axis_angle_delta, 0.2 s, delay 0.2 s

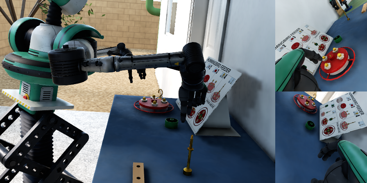R 145 -632 171, 3 2 -100, 89 46 3, 51, tips 15 14 124, 23 79 125, 7 80 125, -10 40 66, -22 39 60. L 509 -69 117, -7 -42 -91, 12 90 -42, 90, tips 15 5 124, 24 -100 126, 6 -99 125, -10 -40 66, -21 -39 60. Base. Camera -546 -1076 463, 70 66 -27, 70 -71 7

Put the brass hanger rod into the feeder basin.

right position: -3.1 -5.1 -1.4; rotation: -0.04 0.16 -0.99 3.5; gripper: 5.0; thumb: 0.0 0.0 0.0; index: 0.0 0.0 0.0; middle: 0.0 0.0 0.0; ring: 0.0 0.0 0.0; little: 0.0 0.0 0.0
left position: 1.0 -9.4 -2.5; rotation: -0.51 0.05 -0.86 9.1; gripper: 9.0; thumb: 0.0 0.0 0.0; index: 0.0 0.1 -0.1; middle: 0.0 0.0 0.0; ring: 0.0 0.0 -0.1; little: 0.0 0.0 0.0
base: 0.0 0.0 0.0
